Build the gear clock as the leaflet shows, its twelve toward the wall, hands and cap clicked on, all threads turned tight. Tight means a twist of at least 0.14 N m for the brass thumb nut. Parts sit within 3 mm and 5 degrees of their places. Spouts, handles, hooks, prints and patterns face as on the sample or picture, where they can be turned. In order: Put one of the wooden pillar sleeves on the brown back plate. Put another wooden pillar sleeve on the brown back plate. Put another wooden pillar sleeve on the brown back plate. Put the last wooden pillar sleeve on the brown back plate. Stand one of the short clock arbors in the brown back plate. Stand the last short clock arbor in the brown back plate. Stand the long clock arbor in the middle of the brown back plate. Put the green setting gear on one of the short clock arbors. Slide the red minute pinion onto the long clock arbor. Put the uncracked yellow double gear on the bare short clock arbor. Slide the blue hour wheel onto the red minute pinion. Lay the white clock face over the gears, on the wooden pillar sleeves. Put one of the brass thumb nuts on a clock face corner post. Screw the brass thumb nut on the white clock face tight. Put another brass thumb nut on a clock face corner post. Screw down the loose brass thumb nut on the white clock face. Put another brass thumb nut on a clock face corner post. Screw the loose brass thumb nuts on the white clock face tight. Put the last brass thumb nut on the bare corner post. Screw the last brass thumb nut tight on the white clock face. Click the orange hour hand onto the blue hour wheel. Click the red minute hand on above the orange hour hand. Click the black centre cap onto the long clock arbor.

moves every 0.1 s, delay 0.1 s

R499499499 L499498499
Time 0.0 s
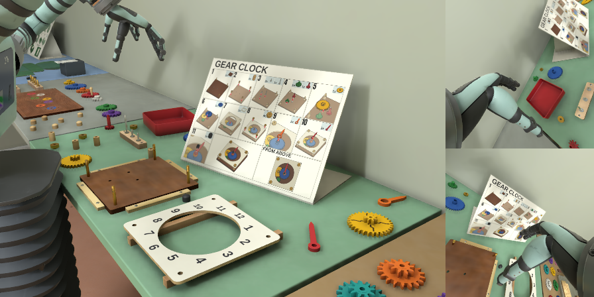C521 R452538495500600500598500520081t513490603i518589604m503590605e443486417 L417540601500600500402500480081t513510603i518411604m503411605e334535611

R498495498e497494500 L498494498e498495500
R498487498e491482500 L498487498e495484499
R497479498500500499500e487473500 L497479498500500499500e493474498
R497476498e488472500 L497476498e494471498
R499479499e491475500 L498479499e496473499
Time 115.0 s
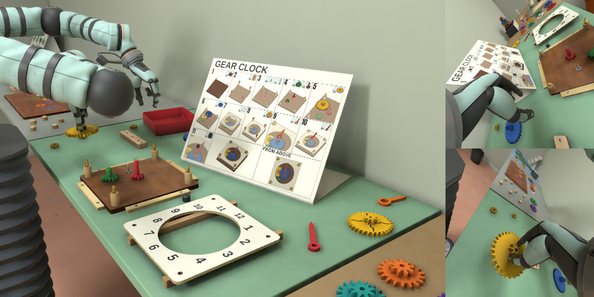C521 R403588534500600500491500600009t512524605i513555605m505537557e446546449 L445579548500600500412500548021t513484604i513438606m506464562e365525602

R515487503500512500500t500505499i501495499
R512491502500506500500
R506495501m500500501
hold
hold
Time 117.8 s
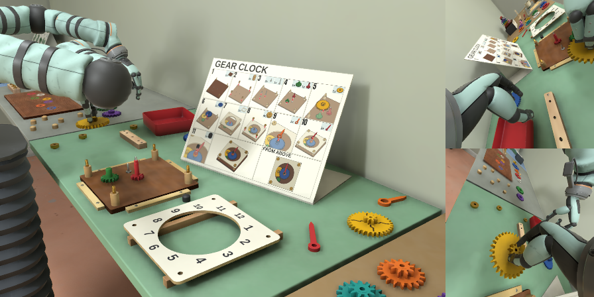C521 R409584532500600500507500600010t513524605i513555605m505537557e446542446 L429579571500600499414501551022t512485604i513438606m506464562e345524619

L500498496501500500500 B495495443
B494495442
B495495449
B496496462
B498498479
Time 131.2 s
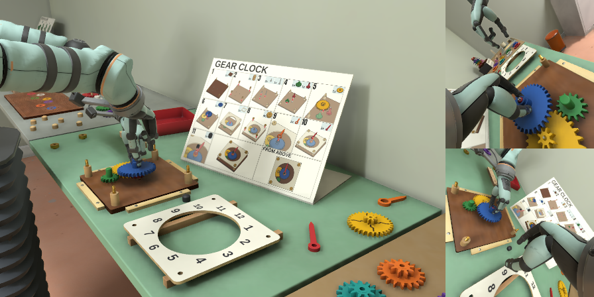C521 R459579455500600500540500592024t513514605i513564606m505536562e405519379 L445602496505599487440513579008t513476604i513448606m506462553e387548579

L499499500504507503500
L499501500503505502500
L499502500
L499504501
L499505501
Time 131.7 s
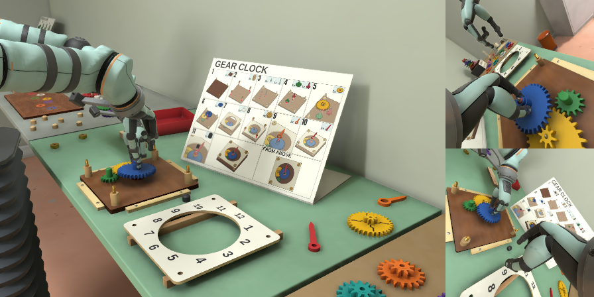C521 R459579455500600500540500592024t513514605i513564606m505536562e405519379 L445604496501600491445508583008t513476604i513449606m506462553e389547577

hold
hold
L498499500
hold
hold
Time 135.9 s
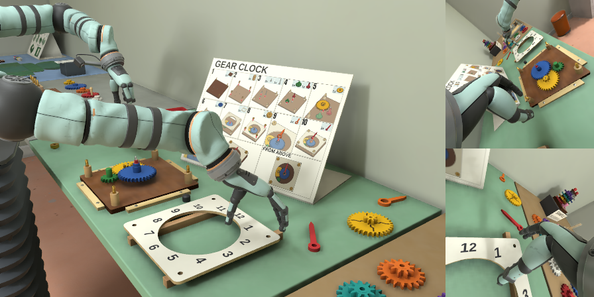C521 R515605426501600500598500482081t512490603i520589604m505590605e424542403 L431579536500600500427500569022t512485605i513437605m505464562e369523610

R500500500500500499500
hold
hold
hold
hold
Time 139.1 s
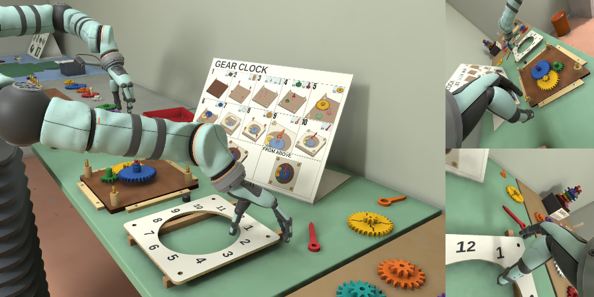C521 R516611426501600500598499482081t512490603i520589604m505590605e425544405 L431579536500600500427500569022t512485605i513437605m505464562e369523610

hold
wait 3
Rt500508501i500494501m500497500
R499498501t500510501i500492501m500495500
Rt500509501i500493501m500494500
R499497501t500507500i500495500m500494500
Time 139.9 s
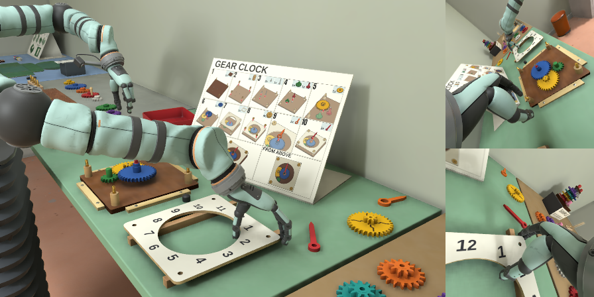C521 R516611426501600500598499482072t512498604i520582605m505584605e425545406 L431579536500600500427500569022t512485605i513437605m505464562e369523610

Rt500502500i500499500m500494500
Rt500503500m500499500
Rt501516501i500493502m500493501
Rt501530498i499485501m500487500
Rt502539495i499480501m500481499
Ri498480500m500481498
Rt503537494i497480500m501480498
Rt503537493
hold
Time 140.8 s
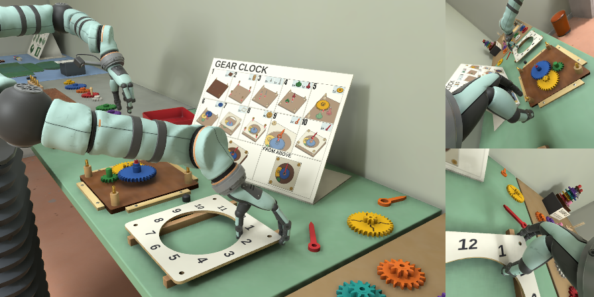C521 R516611426501600500598499482065t512503605i521579606m504581605e425545406 L431579536500600500427500569022t512485605i513437605m505464562e369523610

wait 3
R498496501
R498493501
R498489500
R499487500
R499486500e502492500
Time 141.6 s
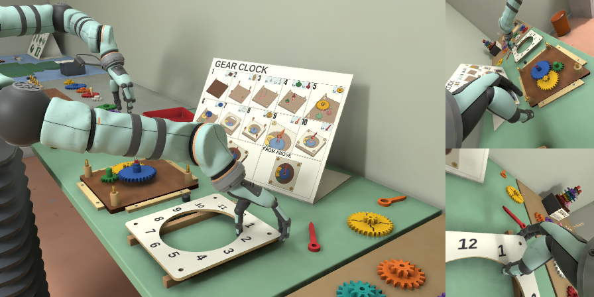C521 R516609426501600500598499482065t513503605i521579606m504581605e425544405 L431579536500600500427500569022t512485605i513437605m505464562e369523610

R498486500
hold
R498495501
hold
hold
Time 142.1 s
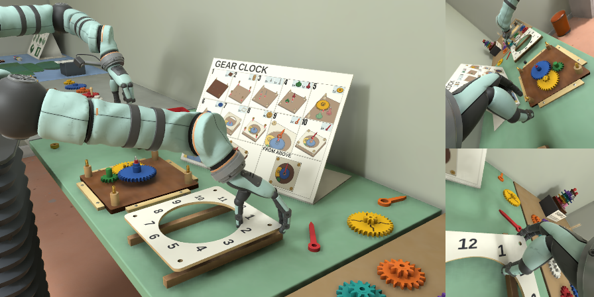C521 R516605426501600500598499482065t513503605i521579606m504581605e425541403 L431579536500600500427500569022t512485605i513437605m505464562e369523610

R497489503501500501500
R494480507
R487478518501500502500
R480480530i496480499m503481498
R476485537
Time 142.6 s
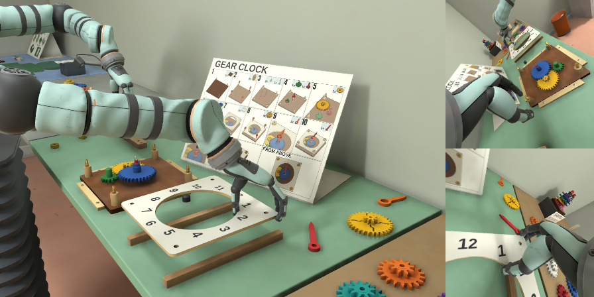C521 R513599430500600501598500482065t513503605i521579606m504581605e424538401 L431579536500600500427500569022t512485605i513437605m505464562e369523610

R474489539
R474492541501499501500
R474494541e505498507
R474494540
R474494540
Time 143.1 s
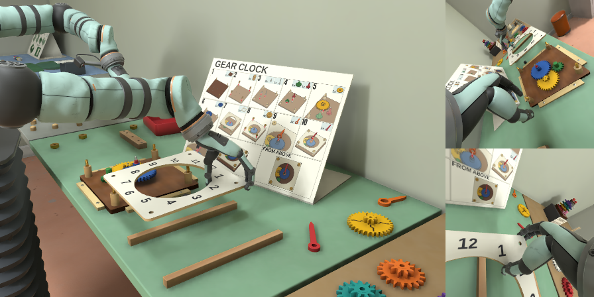C521 R499594451500600502598500483065t513503605i521580605m504581605e424535401 L431579536500600500427500569022t512485605i513437605m505464562e369523610

R473494541
R474494540
R474493540
R474495540
R475497538i495479500m503481498
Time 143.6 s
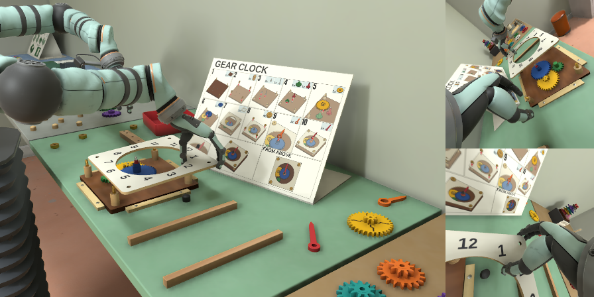C521 R483592475500600502598501483065t513503605i521579605m504581605e429537411 L431579536500600500427500569022t512485605i513437605m505464562e369523610

R477500535
R481505529
R485511522e504507519
R491514512
R495513505
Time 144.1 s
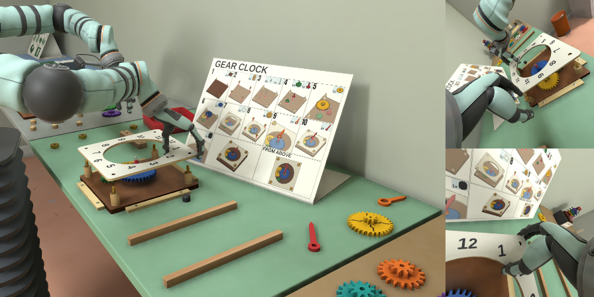C521 R473595490500600502598501483066t513502605i521580605m505582605e432540420 L431579536500600500427500569022t512485605i513437605m505464562e369523610

R497508501
hold
hold
hold
hold
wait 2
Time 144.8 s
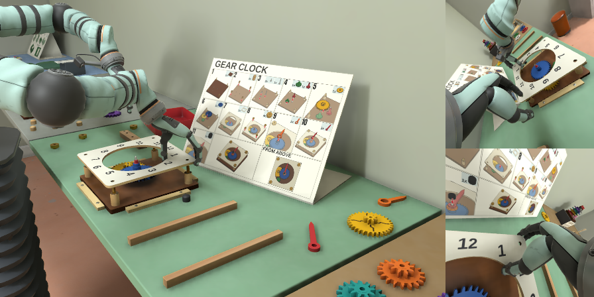C521 R472599491499600502599501483066t513502605i521580605m505582605e431543422 L431579536500600500427500569022t512485605i513437605m505464562e369523610

R500498499
hold
hold
hold
L495498511t500498500i500501500
L492497521
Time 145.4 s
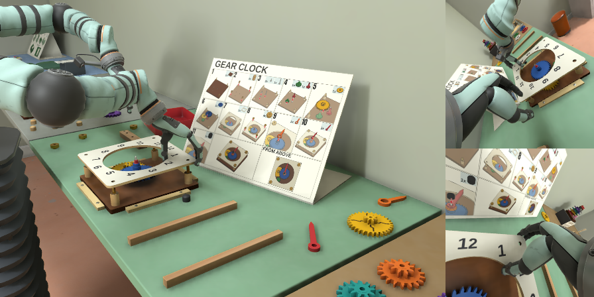C521 R473599491499600502599501483066t513502605i521580605m505582605e431543422 L430579538500600500427500568021t512484605i513437605m505464562e367523611

L490496525t500499500
L490496525
L492499521
L495502514
R499498499 L497501506
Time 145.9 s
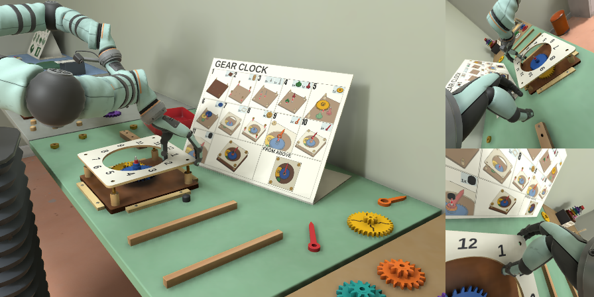C521 R473599491499600502599501483066t513502605i521580605m505582605e431543422 L426579550501600500427501569020t513483605i513438605m505464562e358522617

hold
L499499499
hold
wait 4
Rt501537494i494478500m504481499
L499499499
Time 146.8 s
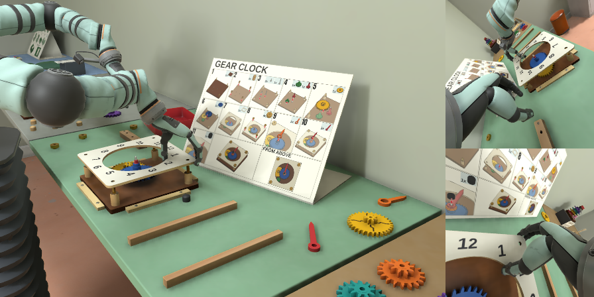C521 R473599491499600502599501483066t513502605i521580605m505582605e431543422 L426579550500600500427500569020t513483605i513438605m505464562e357522617

hold
hold
R499501500499500502500 L499498499
R499504500498500504500
R499503500
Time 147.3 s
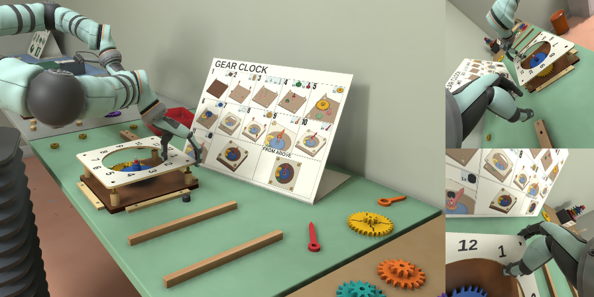C521 R472600491497600500598503483066t511502604i520580605m505582605e432543423 L426579550500600500427500569020t513483605i513438605m505464562e358522617

R499501500t504537494m503480498
R499501500500500501500
R499502499
hold
hold
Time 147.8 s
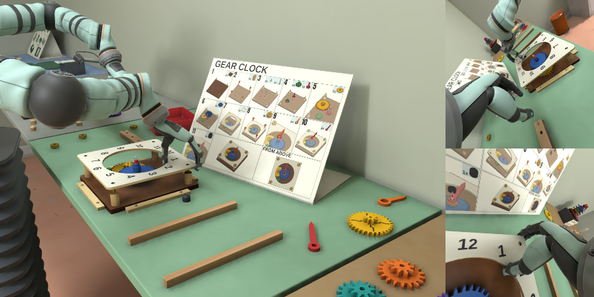C521 R473602491496600500598504483066t512502605i520580605m505582605e432544423 L426579550500600500427500569020t513483605i513438605m505464562e358522617

hold
R499498500
R499498500500500500500
R498498500500500499500
hold
R499499500500500499500
R499499500500500499500
R498499499500500499500
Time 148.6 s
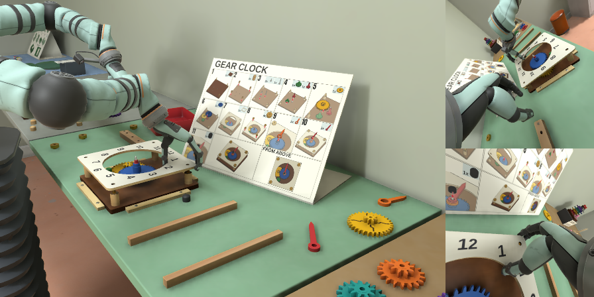C521 R473602491498600500598502483066t512502605i520580605m505582605e431544423 L426579550500600500427500569020t513483605i513438605m505464562e358522617

hold
hold
hold
R499501500
R499504500
R499506500
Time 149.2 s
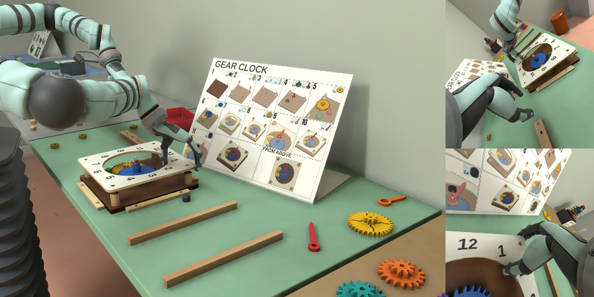C521 R472603491499600500598501483066t512502605i520580605m505582605e431545423 L426579550500600500427500569020t513483605i513438605m505464562e358522617

R499505499
hold
R499500500
hold
hold
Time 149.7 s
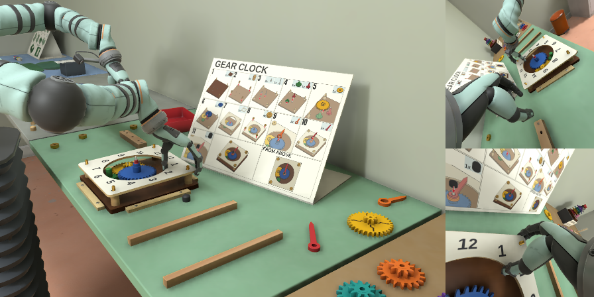C521 R472605491499600500598501483066t512502605i520580605m505582605e431546424 L426579550500600500427500569020t513483605i513438605m505464562e358522617

hold
Lt500503501i500496501m500499503
Lt500511501i500487501m499496519
Lt500517501i502482501m498477537
Lt500522499i506481499m499456538
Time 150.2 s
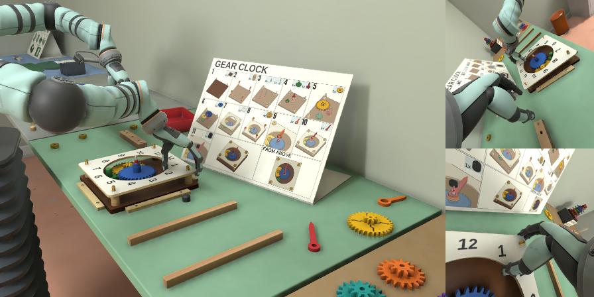C521 R472605491499600500598501483066t512502605i520580605m505582605e431546423 L426579550500600500427500569038t512493606i513425607m504460583e358522617

Lt500517497i506487498m501456523
Li505492498
Lm501486500
Lt500502499m501492499
hold
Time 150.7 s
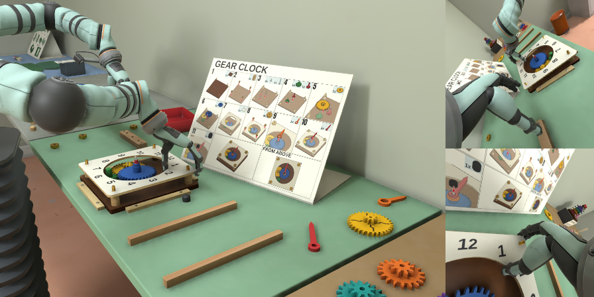C521 R472605491499600500598501483066t512502605i520580605m505582605e431546424 L426579550500600500427500569081t512510603i520412605m505413606e358522617

hold
Rt503533496i496479500m502481499 L498505512t500497501i500501500m500501500
Rt501515500i497491501m501492500 L497511526500501500500t500488502i500506501m500507500
R499498500t499500500i500501500m500501500 L495516536500502500500t500483501i500512500m500513500
Rt500499500 L495519542501502500500i500513500m500512500
